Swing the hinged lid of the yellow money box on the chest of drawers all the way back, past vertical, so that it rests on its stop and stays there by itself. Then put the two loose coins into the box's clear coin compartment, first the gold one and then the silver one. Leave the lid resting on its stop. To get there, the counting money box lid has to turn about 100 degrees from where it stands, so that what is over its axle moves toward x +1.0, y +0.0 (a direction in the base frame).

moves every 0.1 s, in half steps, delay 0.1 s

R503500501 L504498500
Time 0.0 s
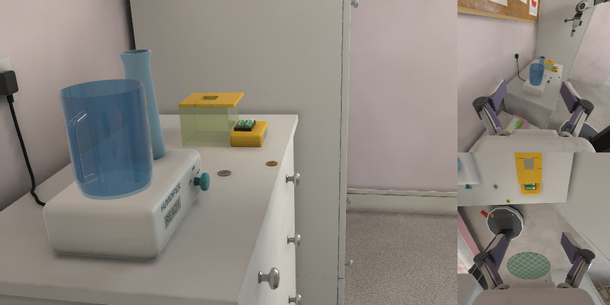C520 R524488509500600500522500598096e599408503 L461493310485508598599496516096e533445237

R502500499
R496506497499496503500
R487518491494490507500 L502498499
R477532484493482512500
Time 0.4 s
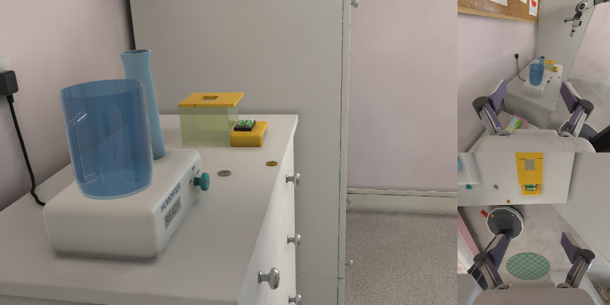C520 R523489508499600499520501598096e599408503 L462493310485508598599496516096e533446237

R466544480491474518500
R459554473489470523500
R452564467487466528500
R447570463487462533500
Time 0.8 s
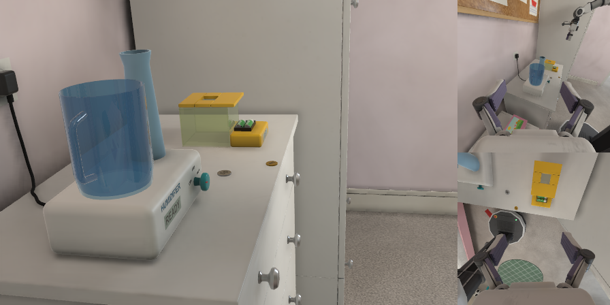C520 R515498503488599491501510600096e595411505 L461493310485508598599496516096e533445237

R444572460490460540500
R444574460494460545500
R445574462497462550500
R450572468502466552500
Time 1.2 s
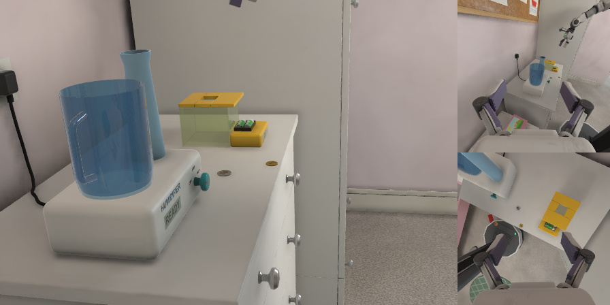C520 R503514495466592478470511595096e587418509 L461493310485508598599496516096e533445237

R456570477510472555500
R465568488519478555500
R478564499527484553500
R490560511534490548500
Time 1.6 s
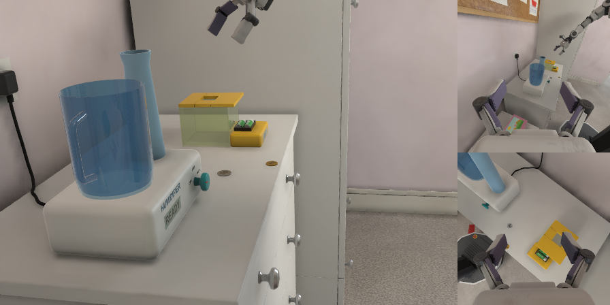C520 R494528491440576477452488587096e580428514 L461493310485508598599496516096e533445237

R506558526542498542500
R520554537548502537500
R533550546555506527500
R543544550558510519500
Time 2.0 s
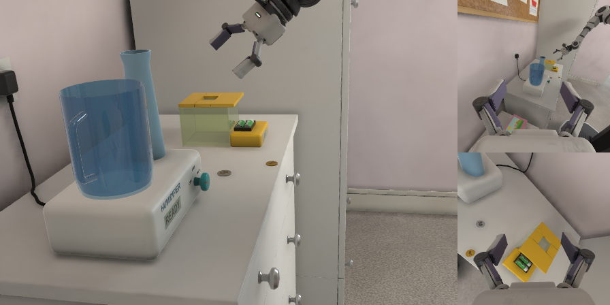C520 R495540497421561496459451576096e577441520 L461493310485508598599496516096e533445237

R553538552558512510500
R561532551557514504500
R565526549554514497500
R564520543550514494500
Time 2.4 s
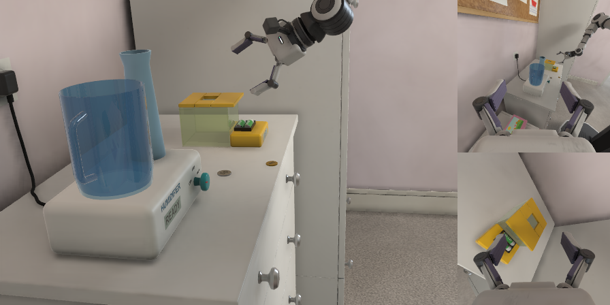C520 R506548507418551525468422553096e577452523 L461493310485508598599496516096e533445237

R560516538544512490500
R555510532538510491500
R545506525531508490500
R534502517521508492500
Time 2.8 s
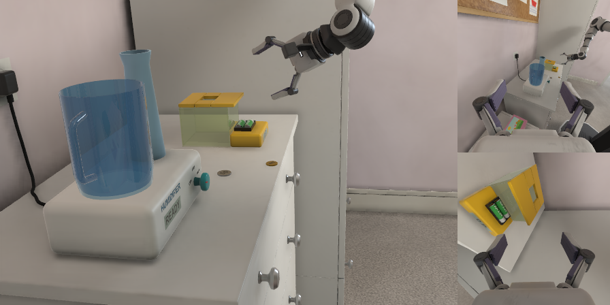C520 R517551515423545545466411531096e578458525 L461493310485508598599496516096e533445237

R522500509514506496500
hold
hold
hold
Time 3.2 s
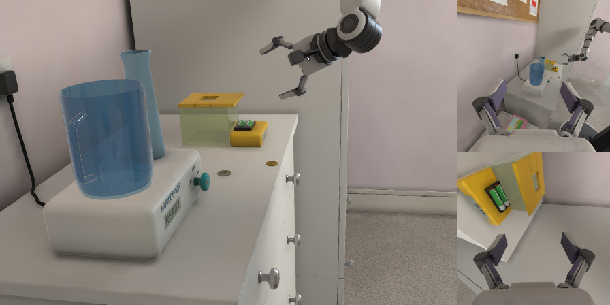C520 R520552516426544551464410524096e577460525 L461493310485508598599496516096e533445237

hold
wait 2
R503498501
hold
R504498500
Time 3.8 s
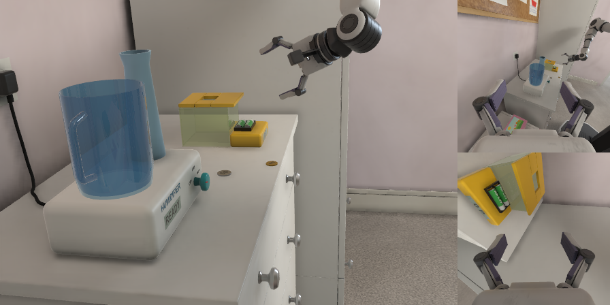C520 R520552516426544551464410525096e577460525 L461493310485508598599496516096e533445237

hold
hold
hold
R497508508501502502460
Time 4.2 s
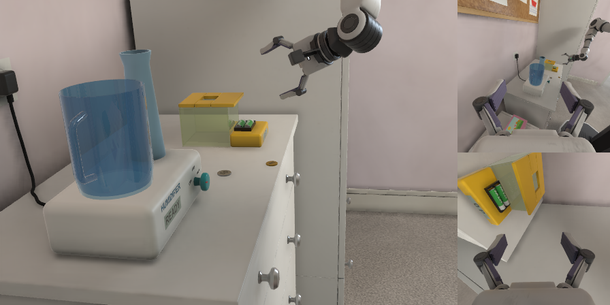C520 R521552516426544551464410525096e577460525 L461493310485508598599496516096e533445237

R492520515504504505460
R482538524509506509460
R475550532510510513460
R470564539513514518463
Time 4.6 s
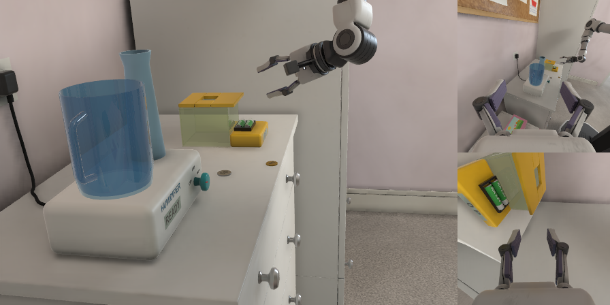C520 R518557520425538555469407522047e566463521 L461493310484508598599496516096e533445237

R467570542516514519500
R460564537514512516500
R455548528510510511500
R456526514505508506500
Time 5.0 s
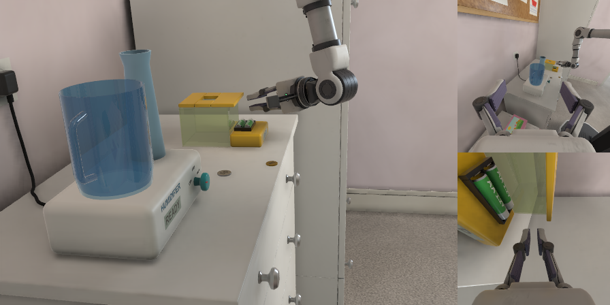C520 R510570528426523563482403515013e542479507 L461493310485508598599496516096e533445237

R459512506
R464504504500502500500
R470504503500502500513
R484502503
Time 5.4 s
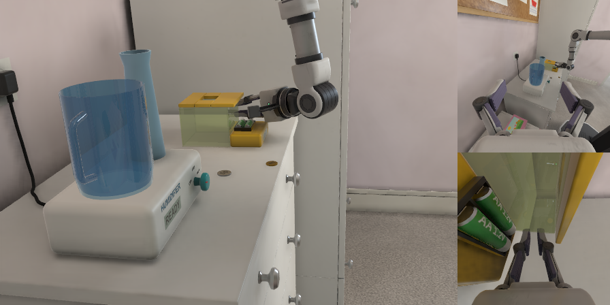C520 R501573529427521566485402514013e535484499 L461493310485508598599496516096e533446236

R493498503500500500522
R499492503
R501498502499500498509
R499494503
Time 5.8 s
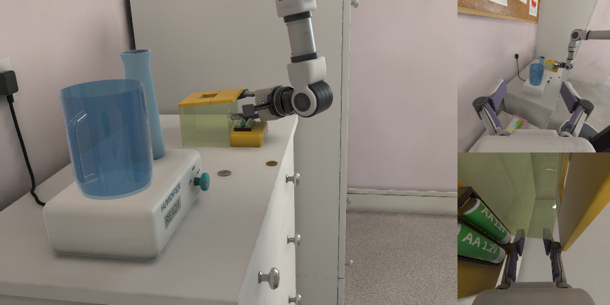C520 R499572530428521566485402514037e534483498 L461493310485508599599496516096e533445237

R501498502500500500511
R500494504
R500496504500500500510
R500494504500500500500
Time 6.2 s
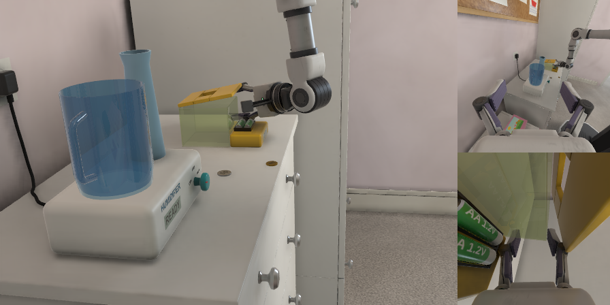C520 R499570530428521566484402514054e534481499 L461493310485508599599496516096e533445237

R502496504
hold
hold
hold
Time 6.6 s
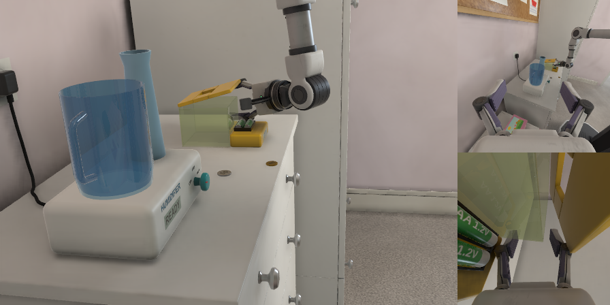C520 R498569531428521566484402514060e535479499 L461493310485508598599496516096e533445237

hold
hold
R516494492500500500497
R530490484498498501460
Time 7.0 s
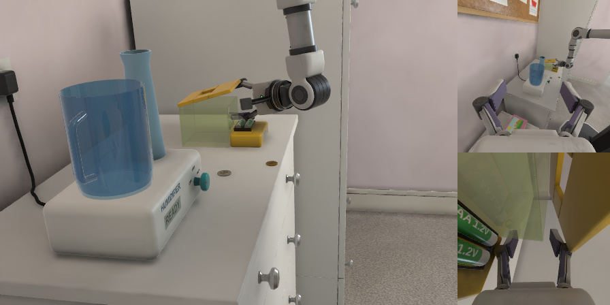C520 R498569531428521566484402514060e535479499 L461493310485508598599496516096e533446237

R539486475496500502460
R538486469493502503460
R526482461490506502500
R511476457487506501500
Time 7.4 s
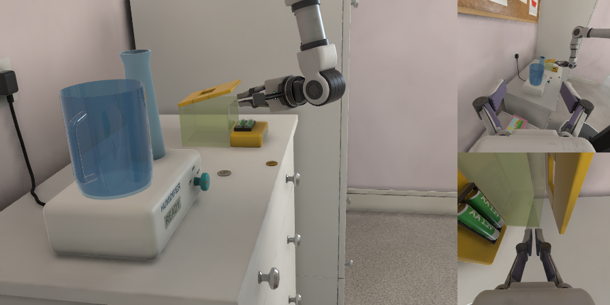C520 R506567525428523565485403518000e537478501 L461493310485508599599496516096e533446237

R492468455486508502500
R479464461481508502500
R471456472477512502500
R468452484470514503500
